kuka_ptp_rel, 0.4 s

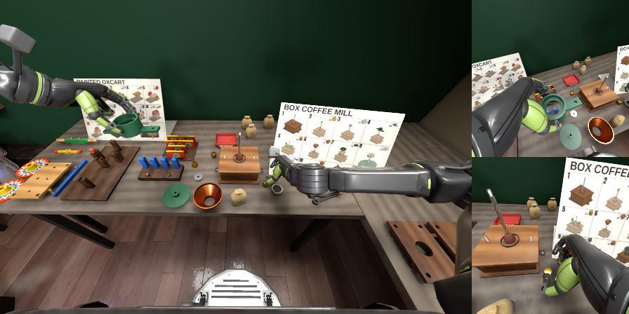R joints 84 51 -104 130 -153 68 -51, 459 -117 93, 20 45 -87, 91 -41 0, 28, tips 16 16 108, 16 76 108, 6 44 74, -10 40 66, -22 39 59. L joints 107 80 -82 110 104 -67 41, 449 291 323, -1 -49 -87, -100 2 0, 52, tips 15 -12 124, 24 -80 125, 6 -80 125, -10 -43 56, -22 -42 51. Torso joints 368. Base. Head 0 47. Camera 102 1 557, 69 0 -73, 0 -100 0

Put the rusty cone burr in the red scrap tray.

R: PTP_REL {A1 0.22, A2 -15.12, A3 5.30, A4 -5.11, A5 6.20, A6 21.35, A7 13.89}
R: GRIP(18.1)
R: SET_thumb({thumb_x 0.0, thumb_y 5.2, thumb_z -2.0})
R: SET_index({index_x 0.7, index_y -3.3, index_z -0.8})
R: SET_middle({middle_x 0.6, middle_y 0.0, middle_z -0.8})
R: SET_ring({ring_x 0.0, ring_y 0.5, ring_z -1.0})
R: SET_little({little_x 0.4, little_y 0.6, little_z -1.0})
L: PTP_REL {A1 0.02, A2 0.05, A3 0.01, A4 0.05, A5 0.01, A6 -0.01, A7 0.01}
L: GRIP(37.3)
